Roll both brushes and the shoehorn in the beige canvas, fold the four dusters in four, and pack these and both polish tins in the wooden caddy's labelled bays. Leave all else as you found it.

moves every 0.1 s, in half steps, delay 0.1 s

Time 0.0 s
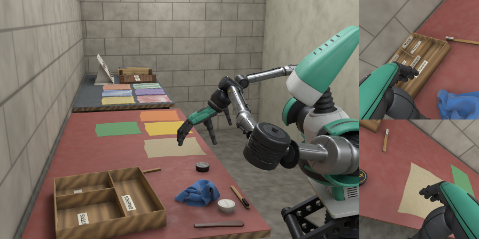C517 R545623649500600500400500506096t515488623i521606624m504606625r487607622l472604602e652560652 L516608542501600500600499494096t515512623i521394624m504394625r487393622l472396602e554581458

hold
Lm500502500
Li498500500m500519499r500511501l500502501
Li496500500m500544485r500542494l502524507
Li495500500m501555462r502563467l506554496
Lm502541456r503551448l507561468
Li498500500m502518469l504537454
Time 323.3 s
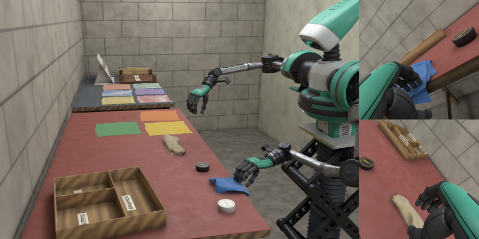C517 R524618680487599488430483430040t515519624i521574625m504575625r488575621l472577609e623564732 L564664580448582477576557532050t515486625i521420625m504420625r487420622l472419609e651631524

hold
L500500500
hold
Lt500503500i500497500m500497500r500497500l501496500
L498498500500498500500t500506500i500493500m500495500r500494500
L498498500500496500500i500493500m500495500
L496496497500492500500i500496500l500498500
L495496497500490500500i499500500l500498500
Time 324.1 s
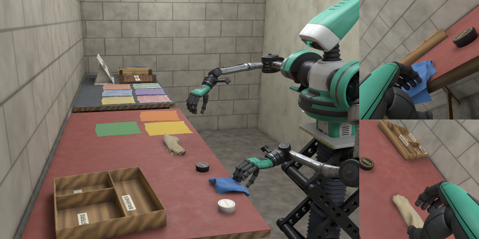C517 R524618680487599488430483430040t515519624i521574625m504575625r488575621l472577609e623564732 L564664580448582476575557534061t515491625i521414625m504415625r487415622l473415609e650631525

L492496498500490500500i500501500l500498500
L492496498500490500500
L494498499500492500500
L494502499500492500500
L493506496500492502500
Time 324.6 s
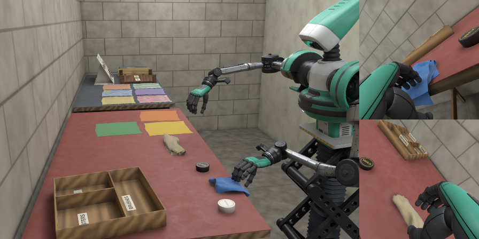C517 R524618680487599488430483430040t515519624i521574625m504575625r488575621l472577609e623564732 L562663580451582472572557540062t515491625i521414625m504415625r487414622l473412609e649633530

L493508496500492500500
L494508499500492500500
L494506499500494500500
L490504498500496500500
L488502498i500501500
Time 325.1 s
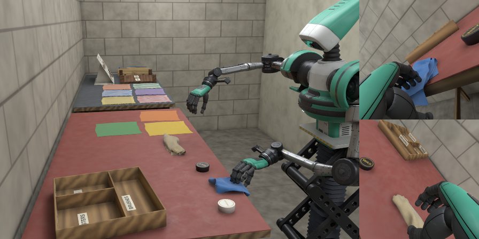C517 R524618680487598488430483430040t515519624i521574625m504575625r488575621l472577609e623564732 L560665579452582468569557545062t515491625i521414625m504414625r487414622l473412609e647633533

L486502497
L486502497
L486502497m500501501
L486502497
L490502498i500502501
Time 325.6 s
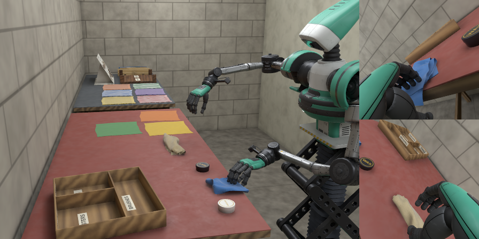C517 R524618680487598488430483430040t515519624i521574625m504575625r488575621l472577609e623564732 L557665578452582468568558545062t515491625i521414625m504414625r487414622l473412609e646633534

L494502499
hold
L498502500
hold
Li500502500
hold
L498498498t500497500i500500499r500504500l500505500
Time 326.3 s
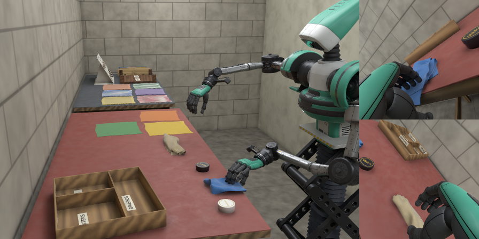C517 R524618680487598488430483430040t515519624i521574625m504575625r488575621l472577609e623564732 L555665578452582468568558545062t515492625i521415626m504415626r487414622l473412609e645633534

L496496497502502498500t501491499i500502499m500503499r500505500
L497494495t500498500i500503500r500502500l500502500
L499494496t500494499i500504500m500503499r500504500l500503500
L499494496t499500500m500502500r500501500l500501500
L499494496t500497500m500501500r500504500l500504500
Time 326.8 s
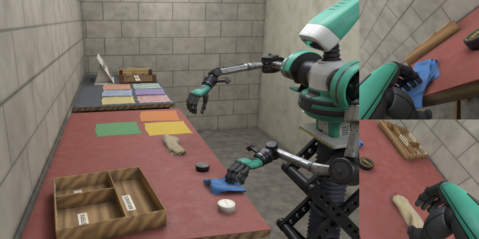C517 R524618679487599488430483430040t515519624i521574625m504575625r488575621l472577609e623564732 L555664577452582469569557545051t515485624i521419625m504418625r487420622l473418609e645633533

L498494498t501489499i500506500m500503500r500504500l500503500
L500494498t500496500i500505500m500504500r500504500l500504500e495496495
L502496498i500505500m500504500e495498495
L504496501t499500500i500505500m500504500r500504500l500504500
L504496501t500499500m500504500
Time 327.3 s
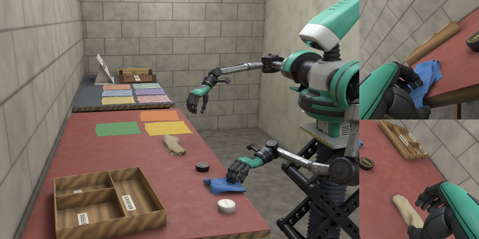C517 R524618679488599488430483430040t515519624i521574625m504575625r488575621l472577609e622564732 L555663577452582469569557545041t515480624i521425625m504423625r488425622l473423609e645633532

L504496501t500497500i500504500m500504500r500505500l500504500
L506498501i500503500m500504500l500503500
L505498503t500497500i500504500m500504500r500505500l500504500
L504496503t500497500i500504500m500504500
L504496503i500504500m500504500r500505500l500505500
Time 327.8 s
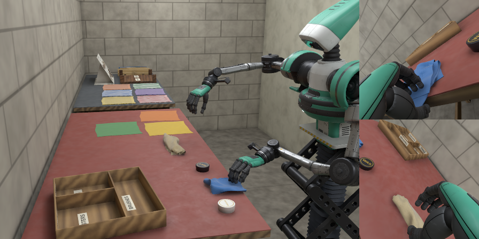C517 R524618680487599488430483430040t515519624i521574625m504575625r488575621l472577609e623564732 L556662577452582469569557545031t515476624i521431625m504429625r488432622l472429609e645633532

L504498501t500497500i500504500m500504500
L506498501t500497500i500504500m500504500r500504500l500505500
L505498503t500497500i500504500m500504500
L505500503t500497500i500504500m500504500r500504500l500505500
L505500503t500497500i500504500m500504500
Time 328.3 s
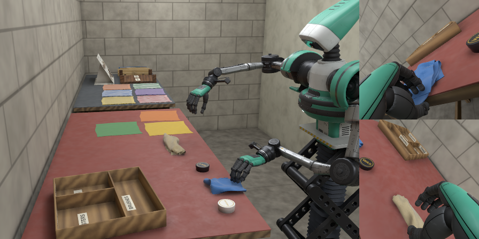C517 R524618680487599488430483430040t515519624i521574625m504575625r488575621l472577609e623564732 L557661578452582469569557545021t515472624i521438625m504436625r488437622l472435609e646633532

Lt500497500i500505500m500504500r500505500l500505500
L504498503t500496500m500504500
L505498503t500496500i500505500m500504500r500505500l500505500
L505498503t500496500i500505500m500504500r500506500l500506500
L504498503t500496501i500506500m500504501r500506500l500506500
